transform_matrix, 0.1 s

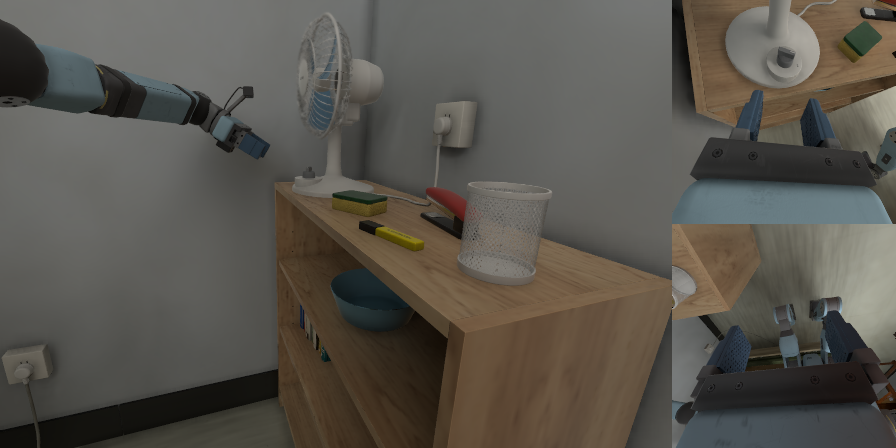R 583 93 1072, 0 0 -100, 0 -100 0, 94. L 430 976 902, 79 -31 -52, -36 -93 0, 48. Camera 307 133 950, 35 90 -27, 93 -35 3
right matrix: 1.000 0.000 0.000 0.583 0.000 -1.000 0.000 0.093 0.000 0.000 -1.000 1.072; gripper: 0.094
left matrix: 0.489 -0.361 0.794 0.430 -0.186 -0.933 -0.309 0.976 0.852 0.003 -0.523 0.902; gripper: 0.048

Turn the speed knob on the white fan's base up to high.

done
